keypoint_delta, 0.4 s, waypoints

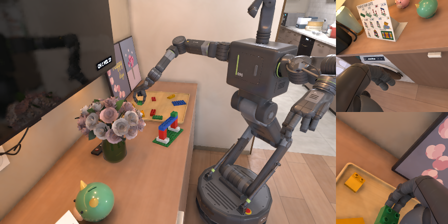R -189 608 1288, -1 100 0, -95 -1 31, 26, tips 15 28 124, 23 69 125, 6 68 125, -10 41 63, -21 39 57. L 392 363 548, 0 100 0, 84 0 54, 77, tips 15 0 124, 24 -93 126, 6 -93 125, -10 -40 66, -21 -39 60. Base. Camera 692, 0 47 88, 100 0 0

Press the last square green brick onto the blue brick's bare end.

R538455416487500504517501498t504533486i498482495m499482493r500500495l501501497 L500500499496501499504501504t500500500i500499500m500500500r500500499l500500500 B500500500
